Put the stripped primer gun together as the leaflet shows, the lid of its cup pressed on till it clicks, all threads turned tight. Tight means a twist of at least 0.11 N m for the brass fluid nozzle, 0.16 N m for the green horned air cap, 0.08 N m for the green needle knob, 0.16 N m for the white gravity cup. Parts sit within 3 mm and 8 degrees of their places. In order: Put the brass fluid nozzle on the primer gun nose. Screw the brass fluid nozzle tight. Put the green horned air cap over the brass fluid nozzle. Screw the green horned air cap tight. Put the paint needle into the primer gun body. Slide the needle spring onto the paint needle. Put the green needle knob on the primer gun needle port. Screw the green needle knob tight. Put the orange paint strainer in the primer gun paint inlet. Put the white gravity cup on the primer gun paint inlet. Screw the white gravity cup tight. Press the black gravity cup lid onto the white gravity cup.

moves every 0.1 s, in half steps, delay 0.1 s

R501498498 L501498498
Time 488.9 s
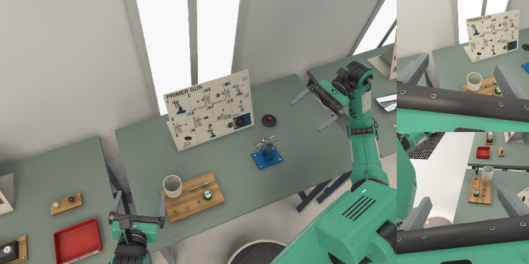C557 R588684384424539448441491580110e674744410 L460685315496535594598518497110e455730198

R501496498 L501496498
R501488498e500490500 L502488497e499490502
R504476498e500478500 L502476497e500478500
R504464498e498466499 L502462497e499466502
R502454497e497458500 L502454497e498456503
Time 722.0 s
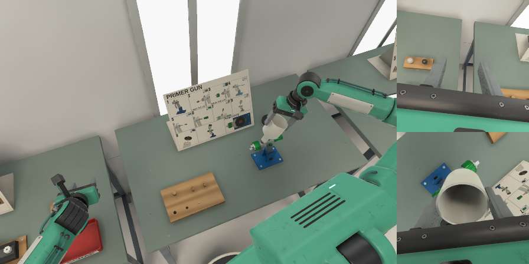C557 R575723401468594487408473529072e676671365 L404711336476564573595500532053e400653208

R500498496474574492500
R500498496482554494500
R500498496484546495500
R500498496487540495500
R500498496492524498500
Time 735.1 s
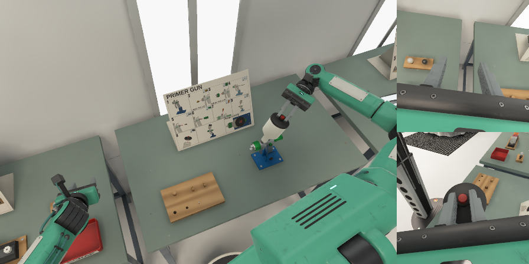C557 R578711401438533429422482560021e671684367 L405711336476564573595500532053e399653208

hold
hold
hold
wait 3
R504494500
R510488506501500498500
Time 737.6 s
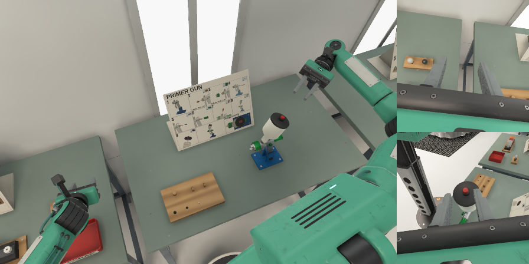C557 R593695416438532429422482560036e669682370 L404711336476564573595500532053e400653208

done
